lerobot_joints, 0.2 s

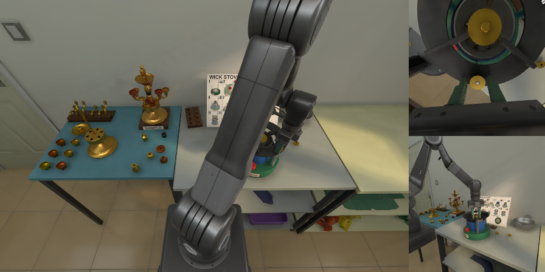R joints 36 38 96 0 46 -87, 387 -315 973, 0 1 -100, 78 -63 0, 38. Torso joints 535. Base. Head 0 48. Camera -90 -1 1575, 67 0 -74, 0 -100 0
{"j1.pos": 35.7, "j2.pos": 38.1, "j3.pos": 96.1, "j4.pos": 0.3, "j5.pos": 45.9, "j6.pos": -86.8, "grip.pos": 35, "t1.pos": 535.0, "forward.pos": 0.0, "left.pos": 0.0, "turn_left.pos": 0.0, "pan.pos": 0.1, "tilt.pos": 48.1}

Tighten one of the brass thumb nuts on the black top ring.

{"j1.pos": 35.5, "j2.pos": 38.1, "j3.pos": 96.2, "j4.pos": -0.1, "j5.pos": 45.8, "j6.pos": -112.4, "grip.pos": 35, "t1.pos": 535.0, "forward.pos": 0.0, "left.pos": -0.1, "turn_left.pos": 0.0, "pan.pos": 0.1, "tilt.pos": 48.1}
